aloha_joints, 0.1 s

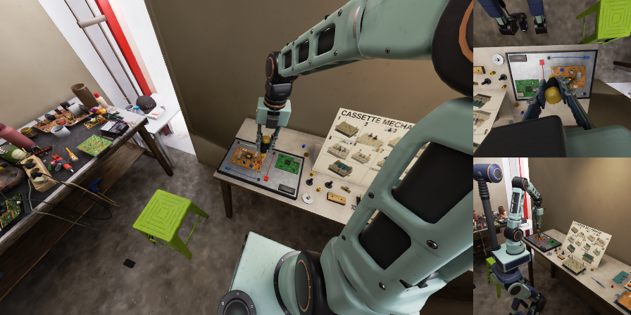R joints -12 14 20 110 -4 58 -160, 395 209 1008, -3 0 -100, -23 97 1, 28. Torso joints 335. Base. Camera -11 162 1462, 56 22 -80, 37 -93 0
[-0.205, 0.246, 0.347, 1.920, -0.075, 1.017, -2.785, 0.21, 0.335, 0.000, 0.000, 0.000]

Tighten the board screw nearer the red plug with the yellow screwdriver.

[-0.228, 0.251, 0.320, 1.926, -0.065, 1.002, -2.602, 0.14, 0.335, 0.000, 0.000, 0.000]
